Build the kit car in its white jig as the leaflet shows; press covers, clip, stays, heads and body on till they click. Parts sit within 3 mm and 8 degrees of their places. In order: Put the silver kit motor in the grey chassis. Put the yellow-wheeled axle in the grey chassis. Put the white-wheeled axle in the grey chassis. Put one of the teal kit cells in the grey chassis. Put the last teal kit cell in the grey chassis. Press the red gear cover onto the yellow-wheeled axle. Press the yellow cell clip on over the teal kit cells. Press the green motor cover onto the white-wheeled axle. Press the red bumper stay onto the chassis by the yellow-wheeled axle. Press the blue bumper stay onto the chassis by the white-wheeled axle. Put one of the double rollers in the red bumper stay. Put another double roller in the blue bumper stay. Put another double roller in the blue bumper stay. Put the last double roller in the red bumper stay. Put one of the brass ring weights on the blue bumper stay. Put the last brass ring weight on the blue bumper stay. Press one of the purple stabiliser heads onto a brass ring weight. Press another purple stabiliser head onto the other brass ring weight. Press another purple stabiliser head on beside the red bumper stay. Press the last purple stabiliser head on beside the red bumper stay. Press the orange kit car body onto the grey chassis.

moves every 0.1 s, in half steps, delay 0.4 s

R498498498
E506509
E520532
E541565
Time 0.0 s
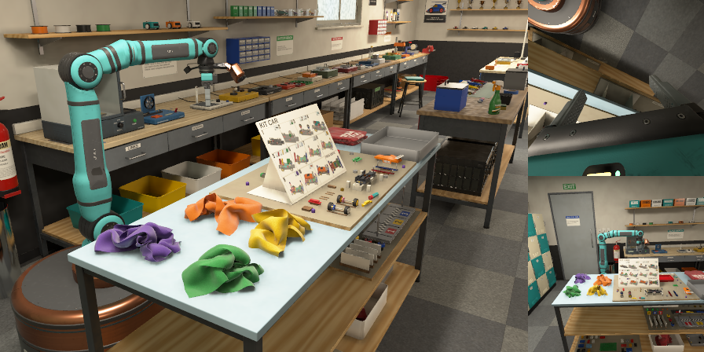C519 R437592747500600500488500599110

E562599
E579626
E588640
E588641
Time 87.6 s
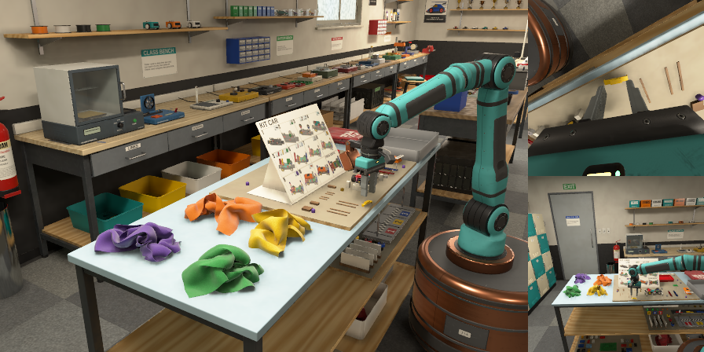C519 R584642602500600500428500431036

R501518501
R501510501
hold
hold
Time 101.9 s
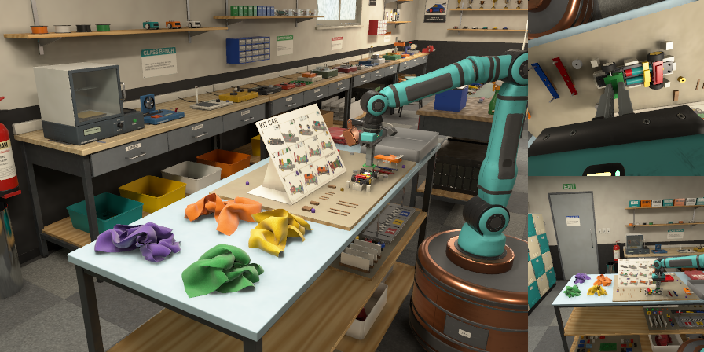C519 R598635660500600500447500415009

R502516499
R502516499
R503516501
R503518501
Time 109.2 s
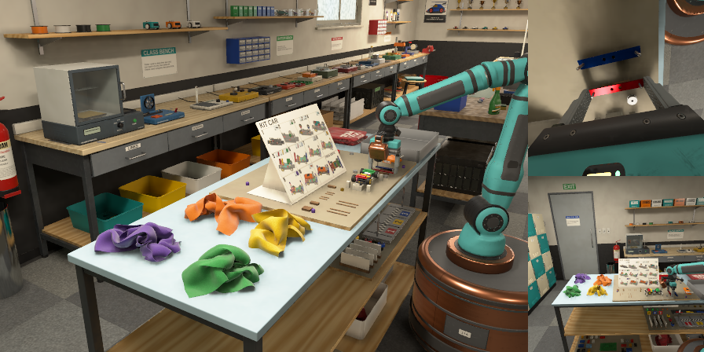C519 R617648680500600500585500447091

R413474382
R410486379
R409496377498502501500
R414506384
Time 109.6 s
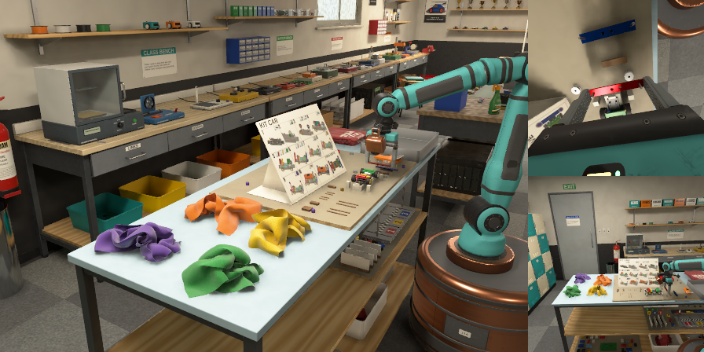C519 R610638672500600501585500447091

R423512395
R440518420
R457518444
R478516469
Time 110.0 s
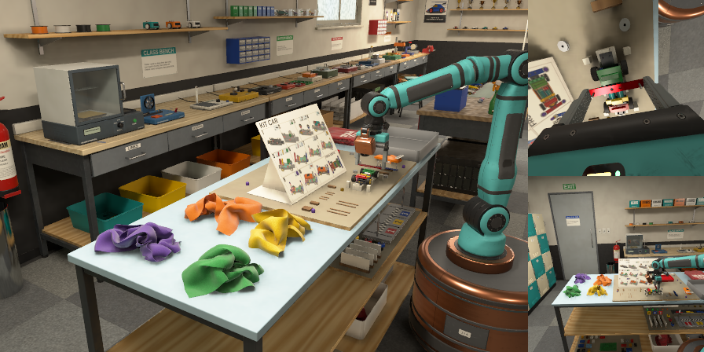C519 R596635653501600501585500447091

R490510485
hold
hold
hold
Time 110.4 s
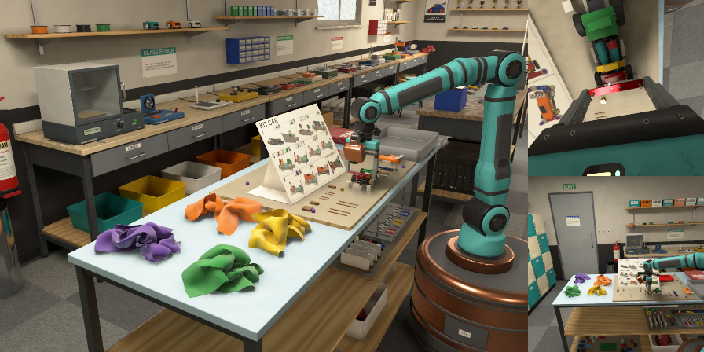C519 R585638639501600501584500446091

hold
R501508502500498500500
R501516502
R503520501
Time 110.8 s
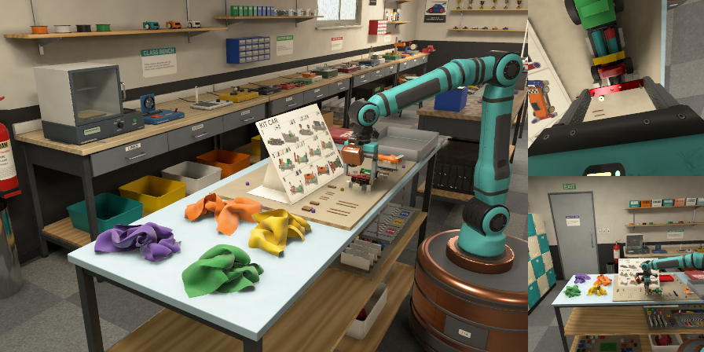C519 R584639637500600500584500446091

R503516501
R503514501
R501514502
R501516502
R501516502
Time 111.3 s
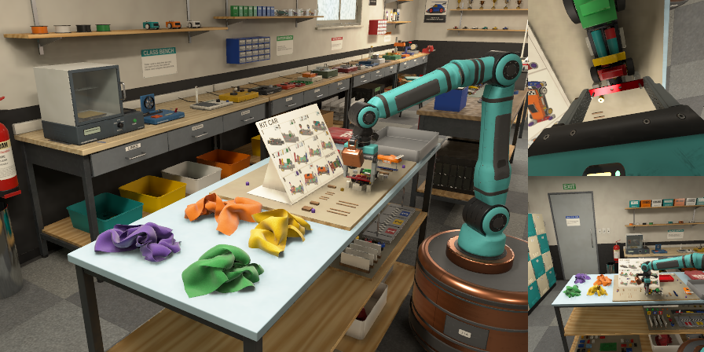C519 R584642637500600500585500447091

R503518501
R503518501
hold
hold
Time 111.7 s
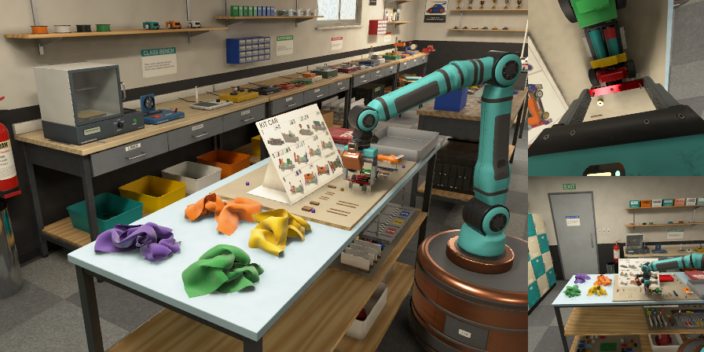C519 R584644637500600500585500447091

R503510501
R503502501
R503496501
R503492501
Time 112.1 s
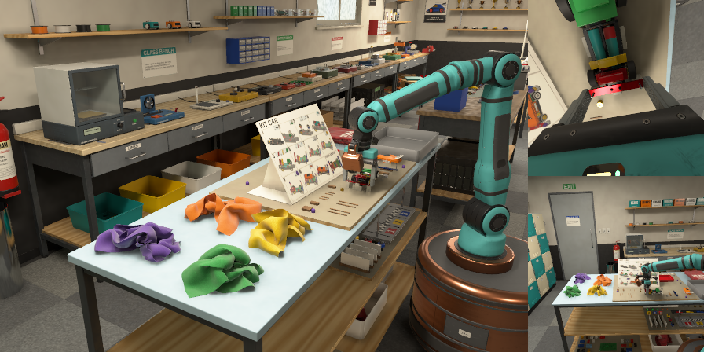C519 R584645637500600500585500447091

R503490501
hold
hold
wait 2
R500500500
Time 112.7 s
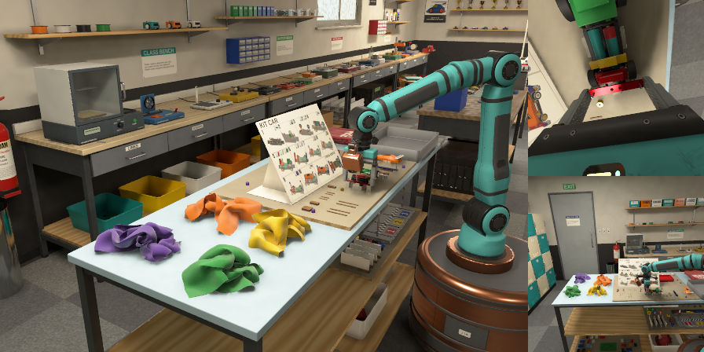C519 R584645637500600500585500447091

R501504502
R501506502
R503502501500500500510
R503500501500500500509
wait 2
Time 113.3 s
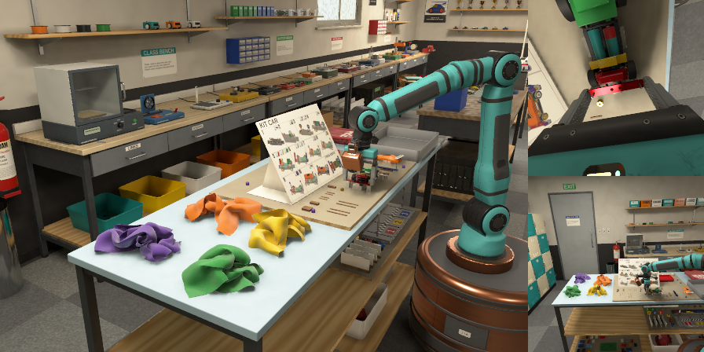C519 R584645637500600500585500447091

hold
hold
R500482500
R504468502
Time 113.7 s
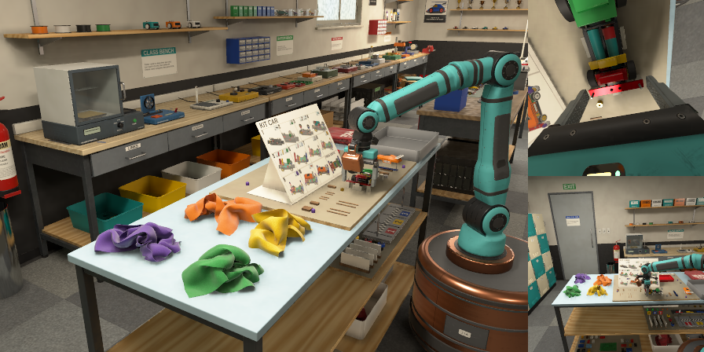C519 R584645637500600500585500447100

R513448518
R530440538
R552450569
R573466594500500500504
R585486614
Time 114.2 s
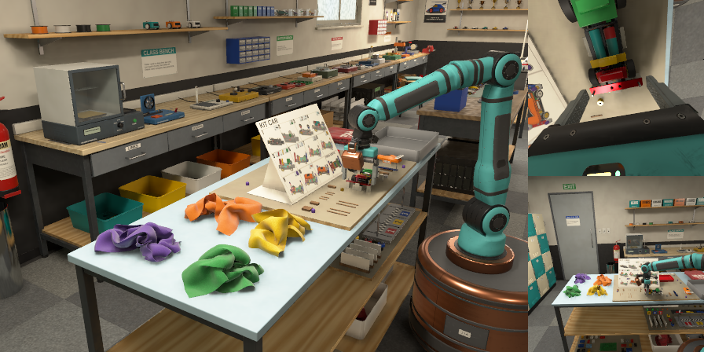C519 R584643637500600500585500447100

R592496622
R593504623
R594506625
R594510625
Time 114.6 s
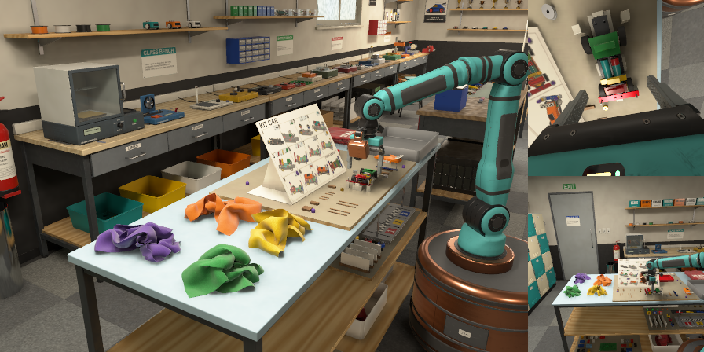C519 R592636648500600500585500447104

R593512623
R589516617503502501500
R582520605
R565520582
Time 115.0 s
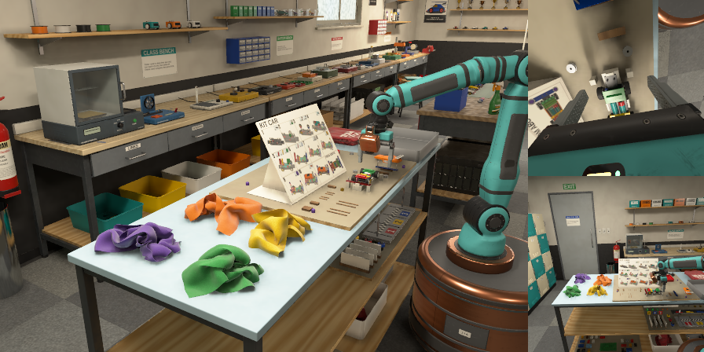C519 R606636667500600499585500447104

R546518558
R527514535
R513510517
hold
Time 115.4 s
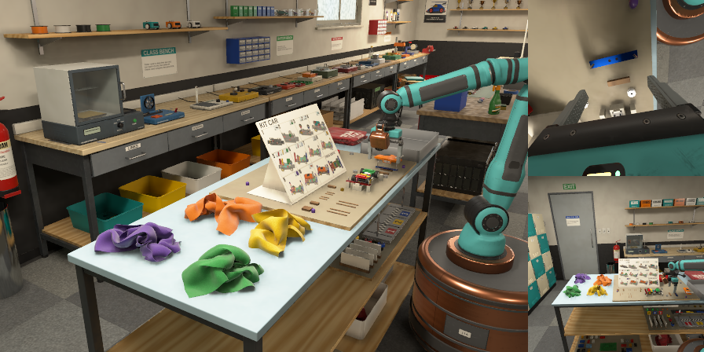C519 R619639685500600500584500447104

hold
hold
R503512501
R502526499
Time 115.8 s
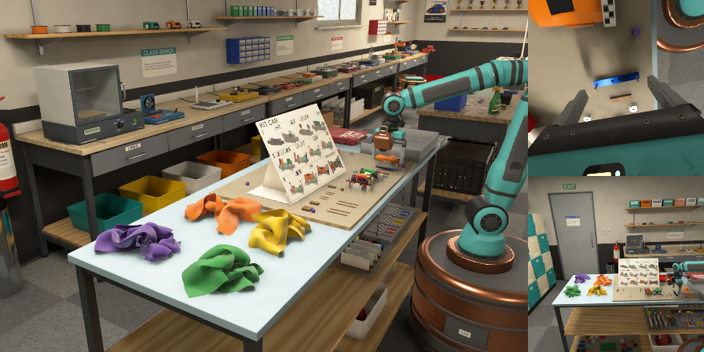C519 R624642691500600500584500446104

R502536499
R502536499
R503528501
R503520501
hold
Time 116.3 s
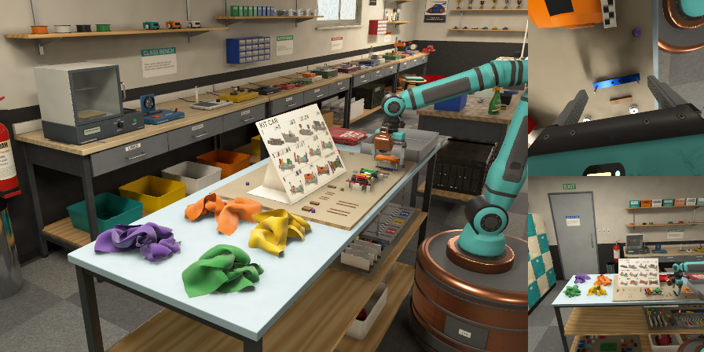C519 R624643691500600500584500446104

hold
hold
hold
R500498500500500500460
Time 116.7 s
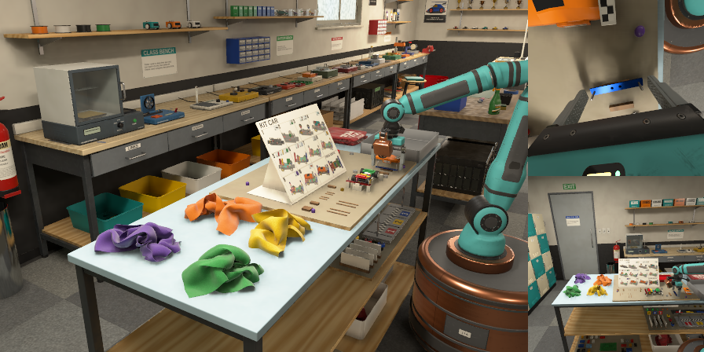C519 R624649691500600501584500446104

R500498500500500500460
R500498500500500500460
R502498499500500500490
R502498499500500500490
